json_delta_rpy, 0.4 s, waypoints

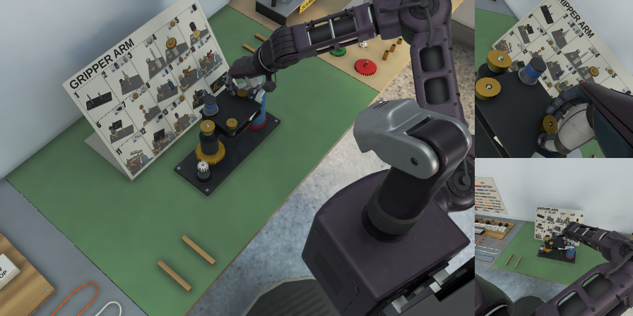R 540 -48 177, 0 -1 -100, 80 59 -1, 27, tips 12 19 105, 20 60 106, 5 59 105, -8 34 53, -18 33 49. Base. Camera -76 314 1022, 46 -26 -85, -49 -87 0

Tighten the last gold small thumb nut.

{"arm": {"position": {"x": 1.6, "y": -0.4, "z": 0.7}, "rotation": {"roll": 0.4, "pitch": -0.1, "yaw": 39.3}, "thumb": {"thumb_x": 0.3, "thumb_y": -0.3, "thumb_z": 0.0}, "index": {"index_x": 0.0, "index_y": 0.1, "index_z": 0.0}, "middle": {"middle_x": 0.0, "middle_y": 0.7, "middle_z": 0.8}, "ring": {"ring_x": 0.0, "ring_y": 0.0, "ring_z": 2.0}, "little": {"little_x": 0.3, "little_y": 0.1, "little_z": 0.4}}}
